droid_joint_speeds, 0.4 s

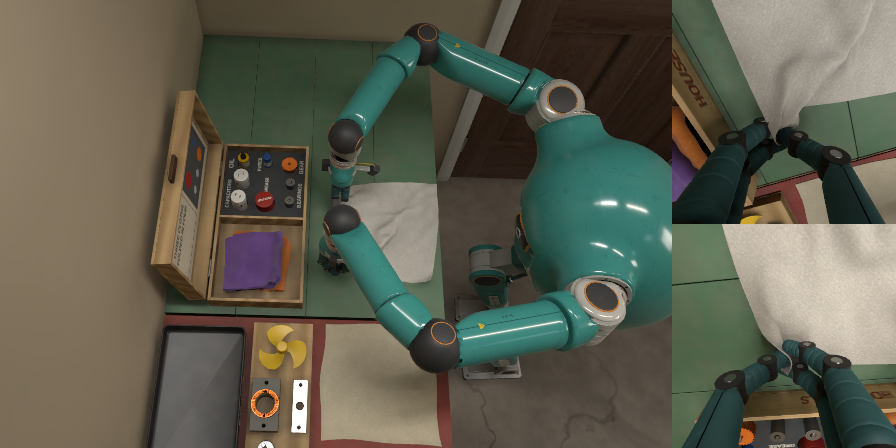R joints 120 57 -80 91 97 -87 -27, 564 -124 801, 0 0 -100, 4 100 0, 0, tips 0 -4 145, 12 6 148, -12 -2 144. L joints 128 50 -90 86 -77 81 -141, 567 76 803, -1 0 -100, -92 39 1, 0, tips 0 1 144, 12 -5 147, -12 -1 145. Torso joints 311. Base. Camera 615 608 2126, -3 -44 -90, -100 -2 4

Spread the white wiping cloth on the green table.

[-0.05, -0.07, -0.02, -0.15, -0.05, 0.04, 0.01, 1.00, 0.000, 0.000, 0.000, 0.000, 0.000, 0.000, 0.000, 0.000, 0.000, -0.07, -0.06, -0.01, -0.13, -0.06, -0.05, -0.15, 1.00, 0.000, 0.000, 0.000, 0.000, 0.000, 0.000, 0.000, 0.000, 0.000, 0.000, 0.000, 0.000, 0.000]
